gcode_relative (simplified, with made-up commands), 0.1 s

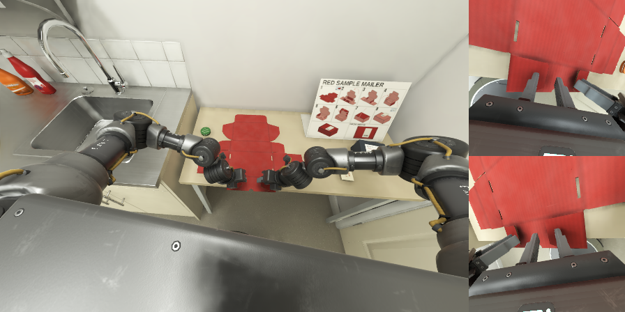R 426 -65 37, 20 43 -88, 12 -90 -41, 32. L 414 37 37, 30 -36 -88, 12 -90 41, 32. Base. Camera 120 12 696, 53 10 -84, 18 -98 0

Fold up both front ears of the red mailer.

T1 G91 G1 X1.9 Y-12.6 Z14.1 A-1.6 B-0.2 C0.0 S31.8
T2 G91 G1 X-1.7 Y12.9 Z13.9 A1.6 B0.1 C0.0 S32.5
